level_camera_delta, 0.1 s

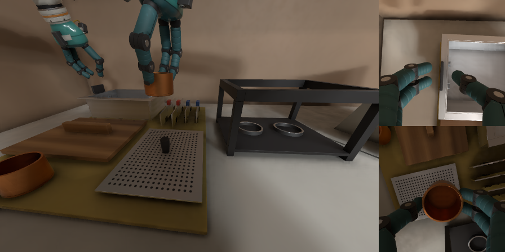R -59 14 259, -17 98 4, 28 1 96, 48, tips 0 -33 145, 12 32 146, -12 32 147. L -349 22 500, 4 91 42, 99 0 -11, 28, tips 0 23 145, 12 -22 146, -12 -22 146. Base. Camera 176, 0 43 90, 100 0 0

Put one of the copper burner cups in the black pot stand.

R544471510500494500485t500516496i500488497m500487497 L500500500500500500501t500500500i500500500m500500500
